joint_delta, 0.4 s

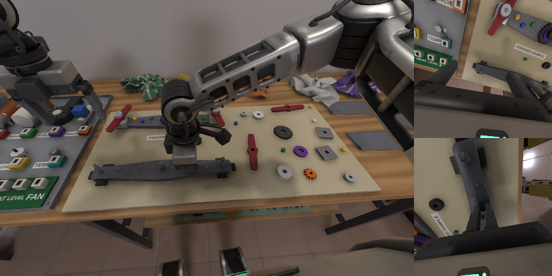R joints 100 14 -111 109 -86 70 8, 347 -4 892, 0 0 -100, -100 10 0, 12. L joints 97 53 -86 100 -84 99 -132, 450 250 1014, 0 0 -100, 0 -100 0, 110. Torso joints 400. Base. Head -10 49. Camera 116 -13 1269, 64 -11 -76, -17 -99 0

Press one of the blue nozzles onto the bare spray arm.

R489500496498486496392488 L500499500498500500499500 B500500500 E500500
